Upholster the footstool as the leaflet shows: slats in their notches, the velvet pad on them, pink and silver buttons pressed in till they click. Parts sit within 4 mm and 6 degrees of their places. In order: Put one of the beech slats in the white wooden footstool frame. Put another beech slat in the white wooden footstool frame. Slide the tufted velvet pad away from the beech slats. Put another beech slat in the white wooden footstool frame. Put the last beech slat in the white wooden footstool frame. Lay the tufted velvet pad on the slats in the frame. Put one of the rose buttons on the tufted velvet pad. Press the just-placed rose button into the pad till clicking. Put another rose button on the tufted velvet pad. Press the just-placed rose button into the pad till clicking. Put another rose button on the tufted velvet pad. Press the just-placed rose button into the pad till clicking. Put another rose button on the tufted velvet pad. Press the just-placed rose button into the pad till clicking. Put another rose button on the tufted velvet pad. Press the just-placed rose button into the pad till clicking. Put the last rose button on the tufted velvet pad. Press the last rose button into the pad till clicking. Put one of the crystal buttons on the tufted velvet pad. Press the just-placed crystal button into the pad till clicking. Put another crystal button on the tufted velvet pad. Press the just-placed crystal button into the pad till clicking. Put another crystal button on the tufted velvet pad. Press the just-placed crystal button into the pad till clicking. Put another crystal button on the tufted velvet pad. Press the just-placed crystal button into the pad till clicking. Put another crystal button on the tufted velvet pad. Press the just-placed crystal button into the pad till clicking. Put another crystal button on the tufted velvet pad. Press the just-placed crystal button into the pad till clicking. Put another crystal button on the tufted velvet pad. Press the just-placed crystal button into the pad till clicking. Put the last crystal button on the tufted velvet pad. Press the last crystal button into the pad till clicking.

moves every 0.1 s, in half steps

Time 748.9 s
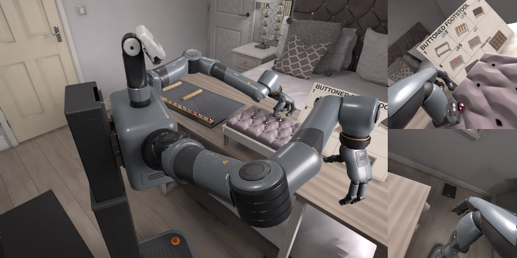C534 R599629381484590541535544417096t517487622i529602625m506607624r482607621e524581326 L594651502499600499411499454015t517475608i526432609m506456575r487460567e490595532

L446452536501498498500t500500499
L422466550500490500500t500499499e433474545
L411488557500480500500e427478543
L412500559500474500500
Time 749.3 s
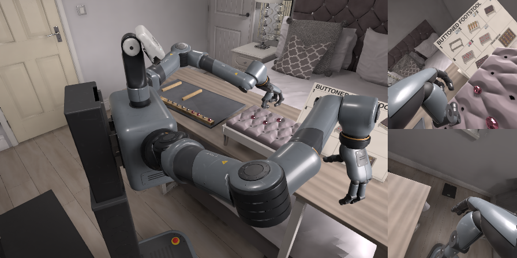C534 R598628381484590541535544417096t517487622i529602625m506607624r482607621e524581326 L579643512501600500415501448015t518476608i526432609m506456575r487460567e476590541

L410504561499472502500
L409506560499468502500
L407510559499466502500
L409516560499466502500
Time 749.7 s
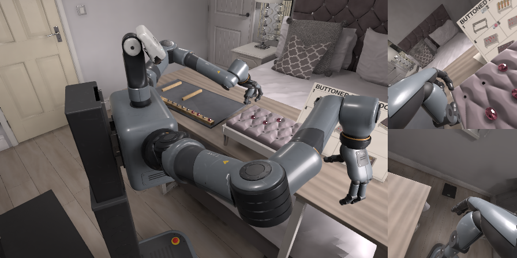C534 R599628381484590541535544417096t517487622i529602625m506607624r482607621e524581326 L560645525501600500429501429015t518475608i526432609m506456575r487460567e459589548

L412522559501464503500e429494514
L412528559501464503500e434492507
L413530558499464502500
L411532557499464502500
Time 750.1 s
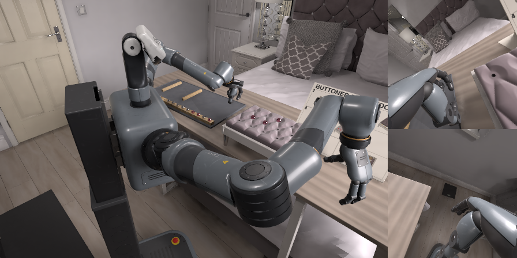C534 R599628381484590541535544417096t517487622i529602625m506607624r482607621e524581326 L540650538500600500451500413015t518475608i526432609m506456575r487460567e443588550

L413532558502464501500
L413532558502466501500
L414532556499468502500
L412534555499470502500
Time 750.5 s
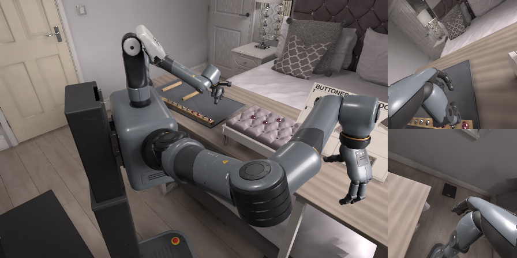C534 R599628381484590541535544417096t517487622i529602625m506607624r482607621e524581326 L521657551500600500475500403015t518475608i526432609m506456575r487460567e428588549

L410534554502472501500
L409532548502474501500
L407534545500476500500
L409538534500486500500
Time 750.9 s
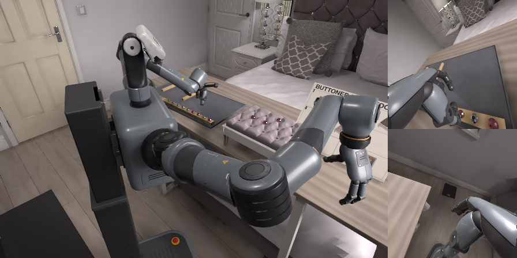C534 R599628381484590541535544417096t517487622i529602625m506607624r482607621e524581326 L501665562500600500495500400015t518475608i526432609m506456575r487460567e413587545

L415542524
L442544512
L471546505
L490532501
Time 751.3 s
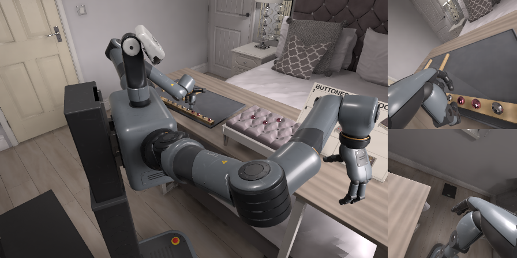C534 R598628381484590541535544417096t517487622i529602625m506607624r482607621e524581326 L488674565500600501497501400015t518475608i526432609m506456575r487460567e406585540

L500512500
L500502500
hold
hold
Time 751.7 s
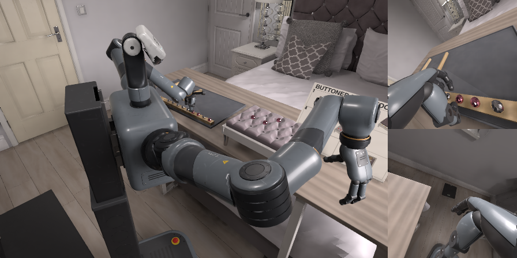C534 R599628381484590541535544417096t517487622i529602625m506607624r482607621e524581326 L488676565500600501497501400015t518475608i526432609m506456575r487460567e406585541

hold
hold
hold
hold
L501500498
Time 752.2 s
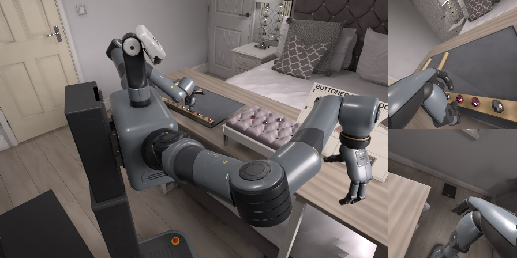C534 R599628381484590541535544417096t517487622i529602625m506607624r482607621e524581326 L488676565500600501497501400015t518475608i526432609m506456575r487460567e406585541

hold
hold
hold
L503512502499498502500
L505524503497498501500
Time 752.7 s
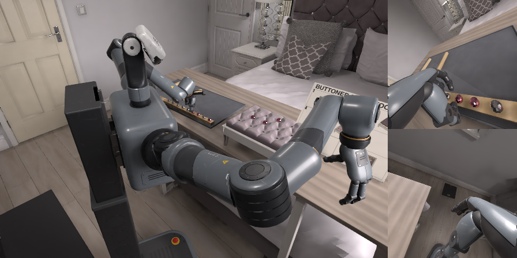C534 R598628381484590541535544417096t517487622i529602625m506607624r482607621e524581326 L488677565500600500497500400015t518475608i526432609m506456575r487460567e407586541

L503528502
L500528500
L500522500
L500516500
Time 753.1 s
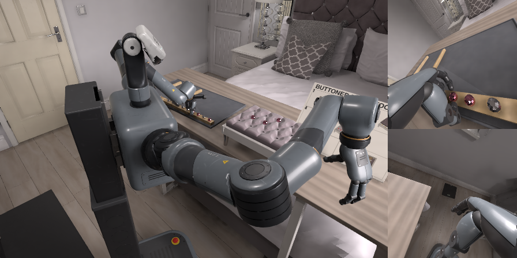C534 R599628381484590541535544417096t517487622i529602625m506607624r482607621e524581326 L489683566500600499498499400015t518475608i526432609m506456575r487460567e410587543

hold
L498504499
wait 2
Lt500496500i500504500
hold
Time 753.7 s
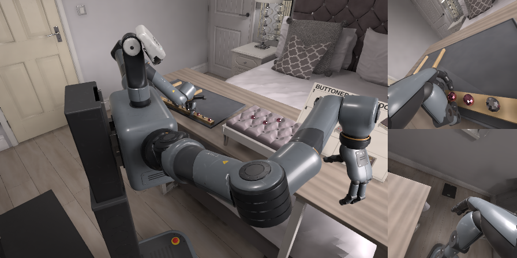C534 R599628381484590541535544417096t517487622i529602625m506607624r482607621e524581326 L489683566500600500498500400014t518475607i526433608m506456575r487460567e411588544

Li500504500
Lt500498501i500504501
Li500504501
Lt500498500
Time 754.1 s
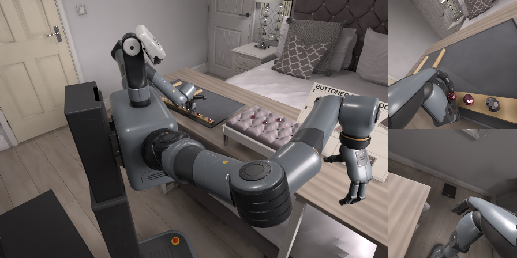C534 R599628381484590541535544417096t517487622i529602625m506607624r482607621e524581326 L489683566500600500498500400008t518471608i525437609m506456575r487460567e411588544

Lt500500499i500501499
Lt500497498i500503497m500500497r500500498
Lt501494498i500506497r500500497
Lm500500497
